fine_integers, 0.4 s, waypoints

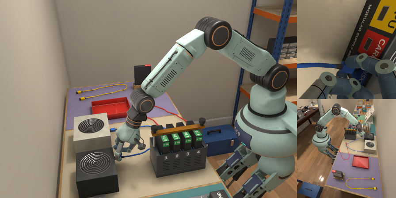R 641 108 57, 39 5 -92, 91 -15 38, 20, tips 0 28 102, 14 -1 142, -12 -1 140. Base. Camera 688 898 757, -18 -85 -49, -98 22 -2
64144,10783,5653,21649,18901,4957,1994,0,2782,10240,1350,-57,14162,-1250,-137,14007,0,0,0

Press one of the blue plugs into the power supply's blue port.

64370,10776,5663,21643,18887,5022,1850,0,2836,10159,-1045,-571,12654,1059,-566,12590,3,2,1
